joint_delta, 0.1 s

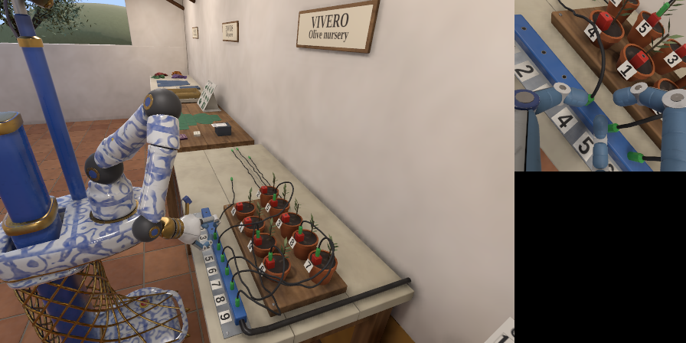R joints 39 44 -38 136 90 84 -82, 347 -217 91, 79 32 -52, 36 -93 -1, 31, tips 0 -24 132, 21 12 133, -19 11 133. Torso joints 525. Base. Camera 143 -928 680, 41 79 -45, 89 -45 3

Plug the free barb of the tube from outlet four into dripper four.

R460419466503433479573499t500500500i499499500m500500500 B500500500
